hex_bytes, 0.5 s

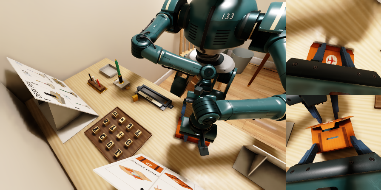R 185 529 337, -23 76 -61, -93 0 36, 96. L 155 534 250, 2 100 6, -93 0 36, 42. Base. Camera 570, -5 72 69, 100 8 0

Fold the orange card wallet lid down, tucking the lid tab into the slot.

80080080080080080020473F7FB7AF7EF8B880E9D7800800800
